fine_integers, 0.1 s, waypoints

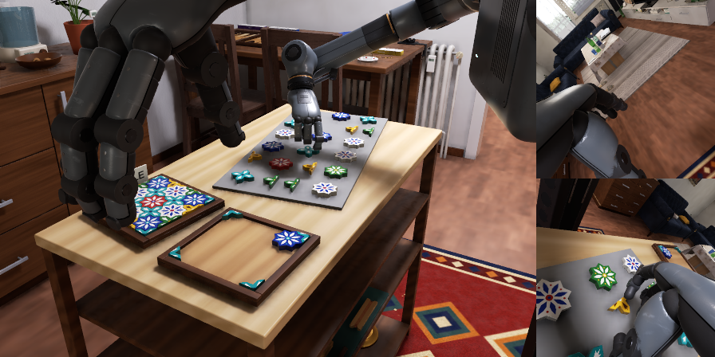R 407 -395 833, 0 1 -100, -24 97 1, 29, tips 17 15 108, 27 78 109, 6 44 75, -13 40 66. L 429 443 1162, 0 0 -100, -49 -87 0, 96, tips 17 13 122, 29 -106 123, 6 -107 125, -18 -107 121. Base. Camera 315 716 1285, 16 -89 -44, -99 -17 -1
40676,-39512,83323,3718,-31190,-203,2917,1687,1491,10831,2678,7753,10911,560,4363,7485,-1313,4044,6637,42879,44278,116188,-30331,8023,43,9600,1687,1265,12196,2906,-10599,12348,560,-10691,12459,-1799,-10702,12099,0,0,0

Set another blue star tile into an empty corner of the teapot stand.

40457,-50369,83329,2091,-31322,-119,2904,1688,1407,10833,2651,7715,10912,560,4355,7415,-1321,4043,6647,42857,44247,116217,-30296,8020,73,9600,1684,1263,12196,2906,-10598,12349,560,-10690,12459,-1799,-10702,12099,1,0,3
